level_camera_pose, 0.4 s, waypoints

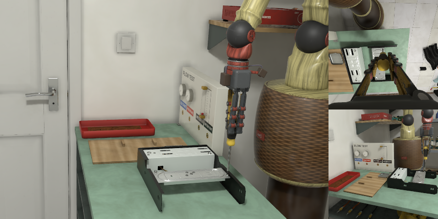R 232 388 1225, 1 100 -1, 27 -2 -96, 31. Camera 620, 1 27 96, 100 -5 0
R558597556501600499527498404031

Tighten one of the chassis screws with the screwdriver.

R558598556498600499436498423022
